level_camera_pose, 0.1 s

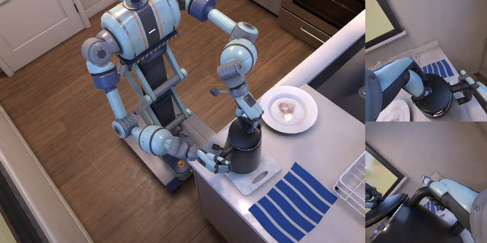R 88 1104 480, 96 12 26, 26 -7 -96, 0, tips 63 98 77, 22 52 80, 5 49 81, -11 45 80. L 130 996 539, -8 98 -20, -76 6 64, 4, tips 16 -33 124, 16 -60 125, 6 -45 63, -10 -43 56. Camera 1254, -8 86 50, 100 9 0
R522776370596512526526493404000t500500500i500500500m500500500r500500500 L533749385492598480424506564004t500500500i500500500m500500500r500500500

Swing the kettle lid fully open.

R522779370595517525527492404000t500498502i500499496m500500493r500501491 L531746383501599486425510566000t503467484i507533482m500500501
